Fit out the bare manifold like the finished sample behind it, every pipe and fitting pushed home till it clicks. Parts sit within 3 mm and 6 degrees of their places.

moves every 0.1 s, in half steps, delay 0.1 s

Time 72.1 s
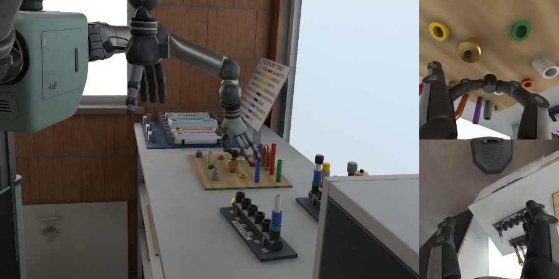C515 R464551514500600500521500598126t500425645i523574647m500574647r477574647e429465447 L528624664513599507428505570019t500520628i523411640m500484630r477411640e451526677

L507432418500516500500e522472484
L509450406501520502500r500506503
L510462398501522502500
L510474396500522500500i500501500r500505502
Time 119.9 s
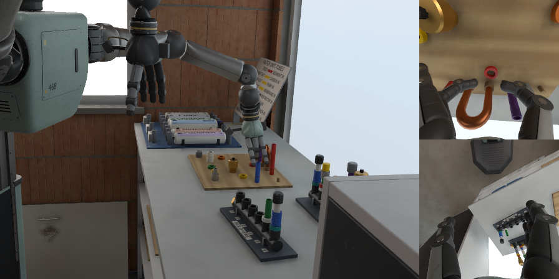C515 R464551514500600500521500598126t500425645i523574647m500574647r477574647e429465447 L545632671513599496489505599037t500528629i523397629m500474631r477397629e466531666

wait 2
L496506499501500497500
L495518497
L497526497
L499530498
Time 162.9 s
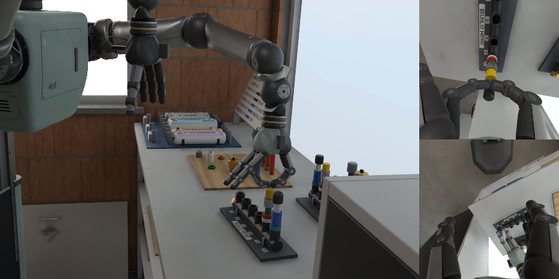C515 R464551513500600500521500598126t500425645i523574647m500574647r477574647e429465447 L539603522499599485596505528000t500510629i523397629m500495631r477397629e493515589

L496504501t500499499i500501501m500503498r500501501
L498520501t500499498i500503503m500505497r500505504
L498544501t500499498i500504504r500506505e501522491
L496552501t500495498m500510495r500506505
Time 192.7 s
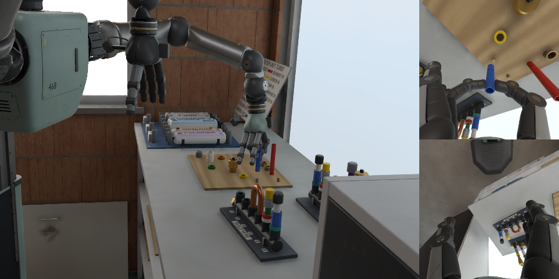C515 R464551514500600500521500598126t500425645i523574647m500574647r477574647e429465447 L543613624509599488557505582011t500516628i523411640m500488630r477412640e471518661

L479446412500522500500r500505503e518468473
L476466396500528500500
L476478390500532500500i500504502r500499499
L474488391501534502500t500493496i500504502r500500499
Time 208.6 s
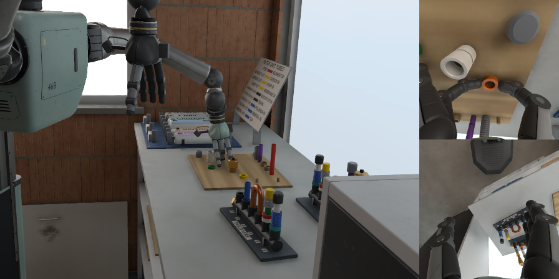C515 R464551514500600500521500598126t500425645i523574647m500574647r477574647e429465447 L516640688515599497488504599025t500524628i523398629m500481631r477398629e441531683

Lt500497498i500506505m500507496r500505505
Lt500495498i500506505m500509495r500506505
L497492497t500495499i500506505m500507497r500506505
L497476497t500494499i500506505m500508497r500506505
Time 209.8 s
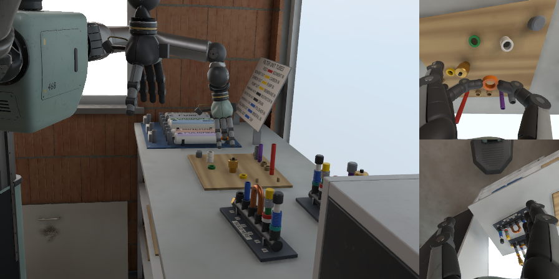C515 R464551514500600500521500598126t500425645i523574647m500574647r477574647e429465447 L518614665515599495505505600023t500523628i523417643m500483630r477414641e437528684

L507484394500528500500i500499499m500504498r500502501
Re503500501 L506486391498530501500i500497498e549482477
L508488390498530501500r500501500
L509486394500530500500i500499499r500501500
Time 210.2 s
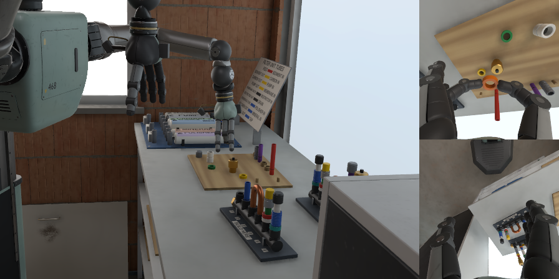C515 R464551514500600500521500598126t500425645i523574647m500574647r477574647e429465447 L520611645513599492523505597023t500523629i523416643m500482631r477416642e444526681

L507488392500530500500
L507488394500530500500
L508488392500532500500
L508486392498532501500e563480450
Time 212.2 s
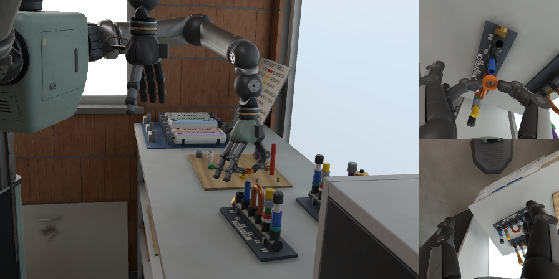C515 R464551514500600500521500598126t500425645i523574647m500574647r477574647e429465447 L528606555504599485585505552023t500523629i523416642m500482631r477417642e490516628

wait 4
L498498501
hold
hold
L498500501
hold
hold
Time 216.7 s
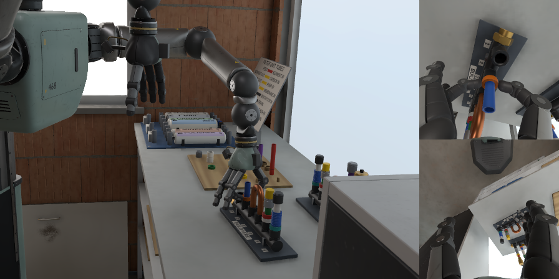C515 R464551514500600500521500598126t500425645i523574647m500574647r477574647e429465447 L528625555505599486585503552027t500524628i523416642m500480631r477417642e491525626

L495442516t500504501i500488492r500487492
L492426532t500501501i500487492m500496500r500485490
L486434559500498500500i500489492r500488492e477460552
L482450586501496502500i500493494r500493494
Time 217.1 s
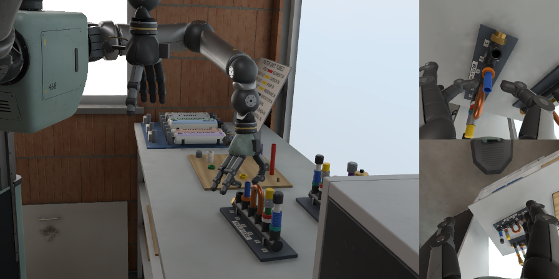C515 R464551513500600500521500598126t500425645i523574647m500574647r477574647e429465447 L527612560506599486585502552037t500528629i523404634m500474631r477404634e488518635

L478476598501494502500i500495496r500496497
L479494604500494500500r500497498
L479506604500494500500r500497497
L478510604501494502500
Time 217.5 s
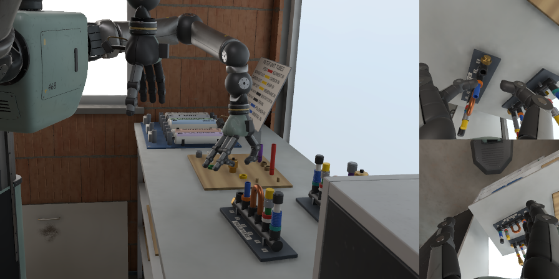C515 R464551514500600500521500598126t500425645i523574647m500574647r477574647e429465447 L523608582506599486583503556037t500528629i523397629m500474631r477399631e477518653

L477512602501492502500
L478512600500492500500e445510558
L478514600500492500500
L479512602501492502500
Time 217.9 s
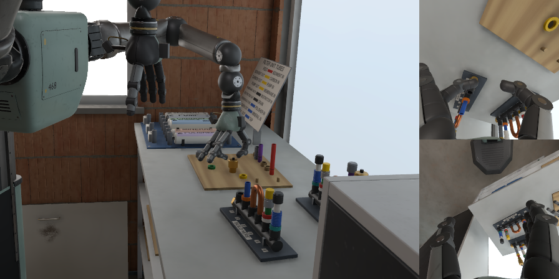C515 R464551514500600500521500598126t500425645i523574647m500574647r477574647e429465447 L519611605506599486580504560037t500528629i523397629m500474631r477398629e464521668

L477512602501492502500
L477512602500492500500
L477512602502492499500
L477512602503492501500
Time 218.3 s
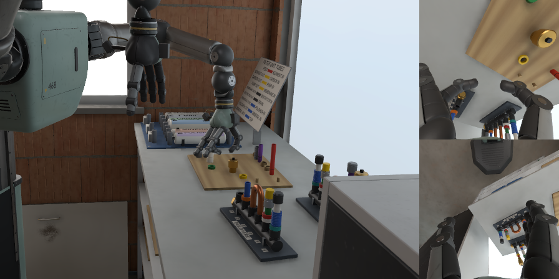C515 R464551514500600500521500598126t500425645i523574647m500574647r477574647e429465447 L515614628506599486576505565037t500528629i523397629m500474631r477398629e449525679

L477512602501492502500
L477512602500492500500
L476512601500494500500
L476514601501494502500
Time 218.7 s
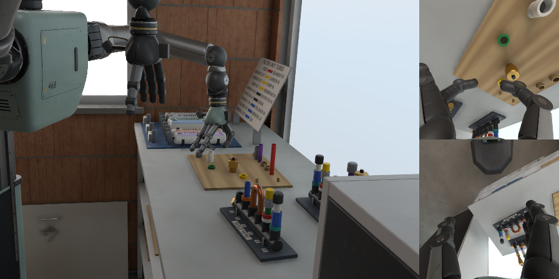C515 R464551514500600500521500598126t500425645i523574647m500574647r477574647e429465447 L510618651507599486572505569037t500528629i523397629m500474631r477398629e437528684

L479514595503494501500
L482514586502496499500
L484516573500496500500
L486516553
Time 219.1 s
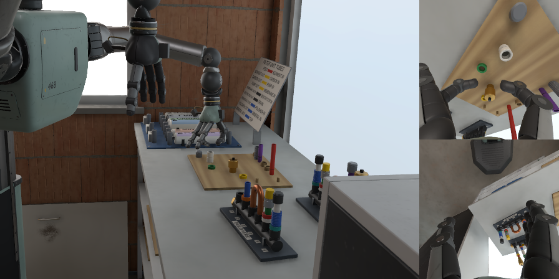C515 R464551514500600500521500598126t500425645i523574647m500574647r477574647e429465447 L506621671506599486569506572037t500528629i523397629m500474631r477398629e431529686

L490514533
L495510516
hold
L497500499
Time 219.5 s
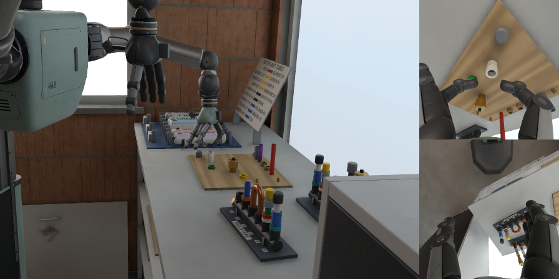C515 R464551514500600500521500598126t500425645i523574647m500574647r477574647e429465447 L505625678506599486569506572037t500528629i523397629m500474631r477398629e430530686

hold
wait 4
L497496497
hold
hold
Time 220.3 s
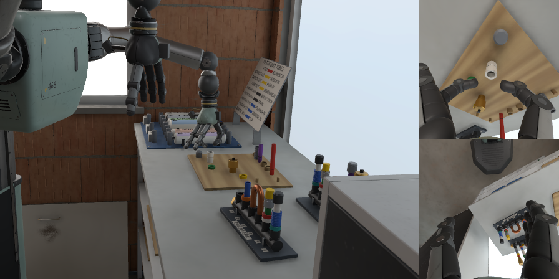C515 R464551514500600500521500598126t500425645i523574647m500574647r477574647e429465447 L505625678506599486569506572037t500528629i523397629m500474631r477398629e430530686

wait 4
L499510498
L499522498
L499532498501500497500
L499536498
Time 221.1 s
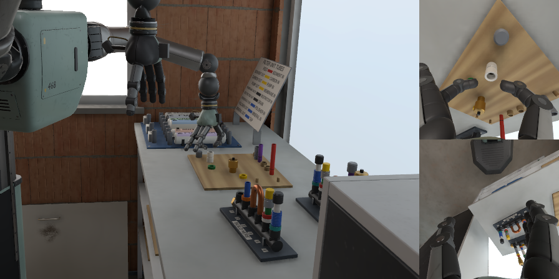C515 R464551514500600500521500598126t500425645i523574647m500574647r477574647e429465447 L505627677506599486569506572037t500528629i523397629m500474631r477398629e431530686

L497528499
L497516499500498500500
L497506499
hold
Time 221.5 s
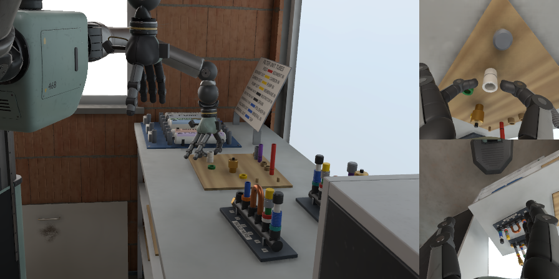C515 R464551514500600500521500598126t500425645i523574647m500574647r477574647e429465447 L505634677507599487568505573037t500528629i523397629m500474631r477398629e433530686

hold
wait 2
Lt500496500m500504500
Lt500495500m500505500
Lm500505500
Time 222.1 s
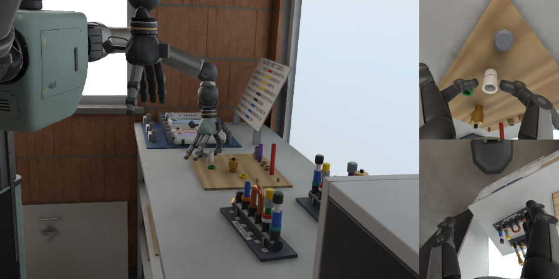C515 R464551514500600500521500598126t500425645i523574647m500574647r477574647e429465447 L505634677507599487568505573032t500525629i523397629m500476631r477398629e433530686

Lt500497500m500505500
Lt500497500m500505500
Lm500505500
Lt500497500m500505500
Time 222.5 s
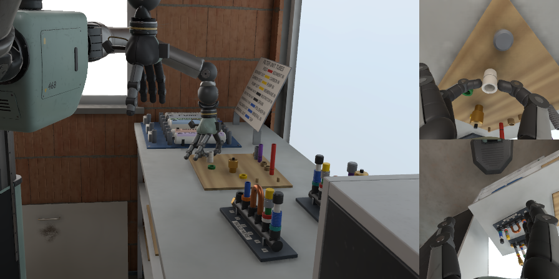C515 R464551514500600500521500598126t500425645i523574647m500574647r477574647e429465447 L505634677507599487568505573023t500522630i523397629m500482631r477398629e433530686

Lt500500499m500502499
Lt500498498i500502501m500505497r500502502
Lt500496497i500505504m500509495r500506505
L497490499t500494497i500506505m500509495r500506505
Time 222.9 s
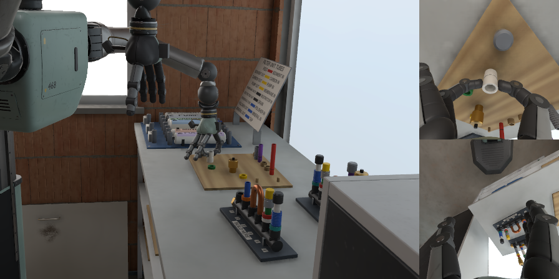C515 R464551514500600500521500598126t500425645i523574647m500574647r477574647e429465447 L505634677507599487568505573021t500522629i523399631m500483630r477399630e433530686

L497476497t500493497i500506505m500510496r500506505
L499452490500502500500i500506505r500506505
L501428478i500507505r500507505
L506418456500506500500i500507505r500507505
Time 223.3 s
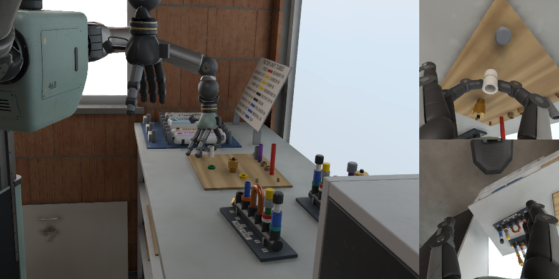C515 R464551514500600500521500598126t500425645i523574647m500574647r477574647e429465447 L505625675507599487569505572020t500521629i523407637m500484630r477407637e430530686

L511426431500514500500i500507504r500507504
L515440413500518500500i500506503r500506504
L517456404501522502500
L519470397501524502500i500506503m500510495r500505502
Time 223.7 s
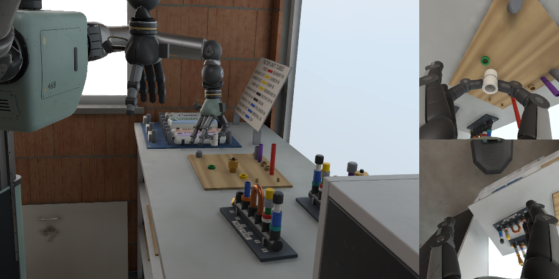C515 R464551514500600500521500598126t500425645i523574647m500574647r477574647e429465447 L509612658505599486578505563020t500521629i523415642m500484630r477414642e435528685

L520480394500526500500i500506503r500502501
L518484395498528501500e559484474
L516484396498528501500i500504502r500503501e563478469
L518482395499530498500r500503501e565482466
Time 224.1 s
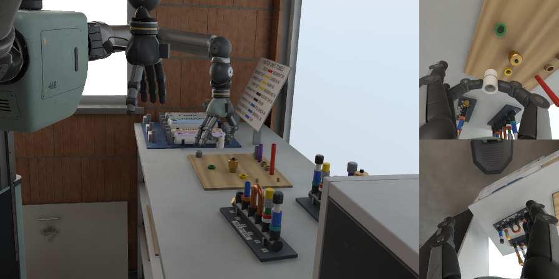C515 R464551514500600500521500598126t500425645i523574647m500574647r477574647e429465447 L513608636502599485589505546020t500521629i523421644m500484630r477417643e448524679

L517482393500532500500e570480458
L517484393500532500500r500503501e572464449
L518484395500530500500e570460443
L517482393500532500500e570468437
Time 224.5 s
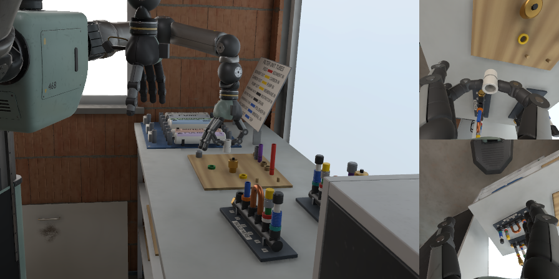C515 R464551514500600500521500598126t500425645i523574647m500574647r477574647e429465447 L517605613499599486597505523020t500521629i523422645m500484630r477421645e463518669

L517484393498532501500e568476431
L518484395497530499500e562470425
L518484395499528498500e559466417
L517482393499526498500e555472412
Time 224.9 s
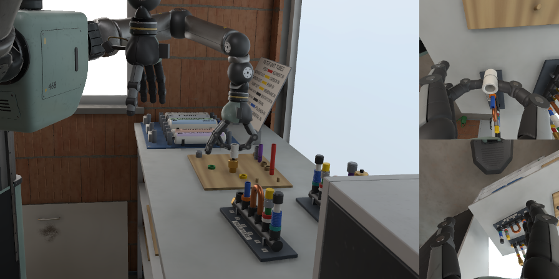C515 R464551514500600500521500598126t500425645i523574647m500574647r477574647e429465447 L522602590495599486600505500020t500521629i523422645m500484630r477422645e477511653

L517484393500526500500
L517486398500524500500
L515488400500520500500
L514494413499514498500
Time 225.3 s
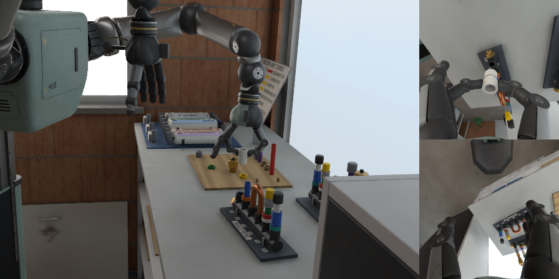C515 R464551514500600500521500598126t500425645i523574647m500574647r477574647e429465447 L526599567493599488598505483020t500521629i523422645m500484630r477422645e487508633

L510498429497510499500
L505502452497508499500
L501506472
L500506487
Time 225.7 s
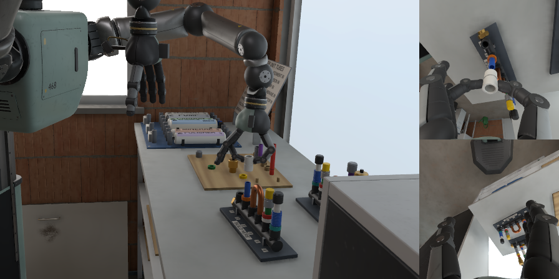C515 R464551513500600500521500598126t500425645i523574647m500574647r477574647e429465447 L528600556492599487597505477020t500521629i523422645m500484630r477422645e490509623

hold
hold
hold
hold
hold
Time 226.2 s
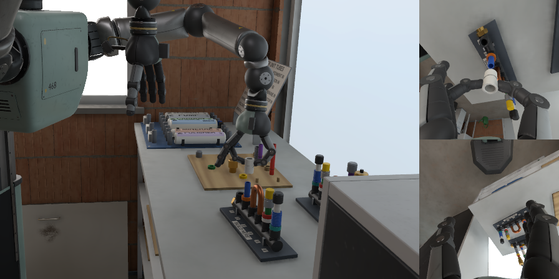C515 R464551514500600500521500598126t500425645i523574647m500574647r477574647e429465447 L528601555492599487597504477020t500521629i523422645m500484630r477422645e490509622

L498500501
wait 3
L496498501t500489495i500497498m500518490r500497499
Lt500482490i500496498m500527481r500496498
Lt500480488i500498499m500530477r500498499
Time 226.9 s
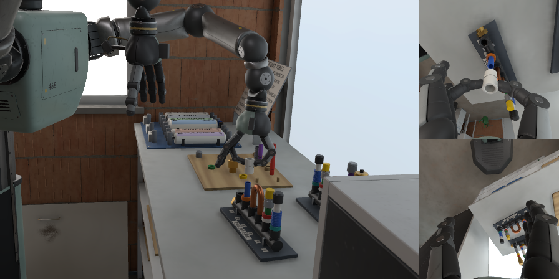C515 R464551514500600500521500598126t500425645i523574647m500574647r477574647e429465447 L528601556492599487597504477019t500521629i523421645m500485630r477421644e490509623

Lt500479488i500501500m500531476r500501500
Li500502501r500502501
Li500502501r500502501
hold
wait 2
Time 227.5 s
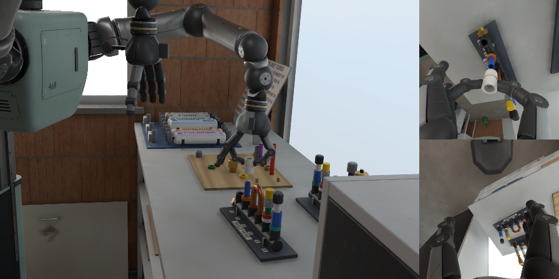C515 R464551514500600500521500598126t500425645i523574647m500574647r477574647e429465447 L528601556492599487597504477018t500519628i523422645m500484630r477421645e490509623

hold
L498508501503500503500
L498518501506500504500
L497522499506500506500
L497522499506500506500
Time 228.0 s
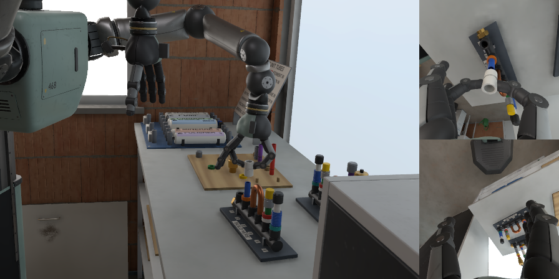C515 R464551514500600500521500598126t500425645i523574647m500574647r477574647e429465447 L528604556489599490597508477018t500519628i523422645m500484630r477421645e491511619

L497522499
L498518501
L496514501
L496512501
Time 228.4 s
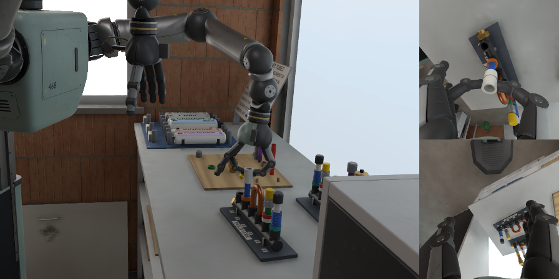C515 R464551514500600500521500598126t500425645i523574647m500574647r477574647e429465447 L528608556488599492597510477018t500519628i523422645m500484630r477421645e492513617

hold
hold
hold
L498508501t500490495m500519489
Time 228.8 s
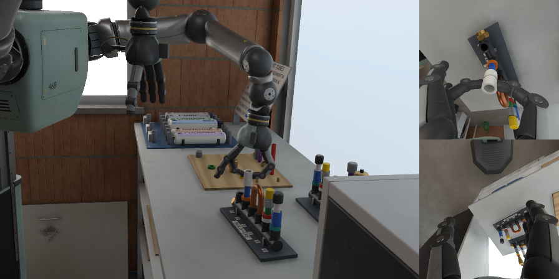C515 R464551513500600500521500598126t500425645i523574647m500574647r477574647e429465447 L528610556488599492597510477018t500519628i523422645m500484630r477421645e492514617

L498516501t500500499m500501500
Lt500501500m500500501
L497502499
Lt500501500m500500499
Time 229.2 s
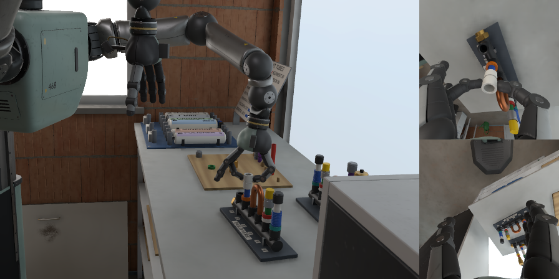C515 R464551514500600500521500598126t500425645i523574647m500574647r477574647e429465447 L528612556488599492597510477021t500521628i523422645m500482632r477421645e493515616

Lm500500499
Lt500505500i500498499m500496499r500498499
L498498501t500507501i500488493m500493499r500488494
L498490501i500483491m500493499r500486492
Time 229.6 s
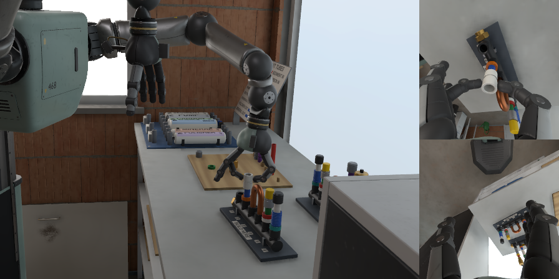C515 R464551514500600500521500598126t500425645i523574647m500574647r477574647e429465447 L528612556488599492597510477028t500525628i523419643m500479631r477418643e493515616

L496482501t500502500i500484490m500496500r500486492
L496476501497500497500t500499500i500488491m500499500r500487491e496484508
L496474501494500496500i500493494r500490492
L496478501494500496500i500491492m500501500
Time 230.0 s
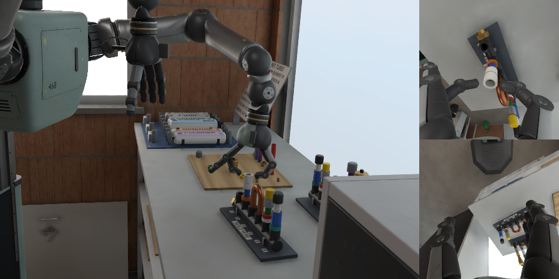C515 R464551513500600500521500598126t500425645i523574647m500574647r477574647e429465447 L528607556490599489597508477034t500526629i523404635m500475630r477401632e492512619

L496488501497500497500i500493494r500497497
Li500496496r500496496
Li500497497r500496496
hold
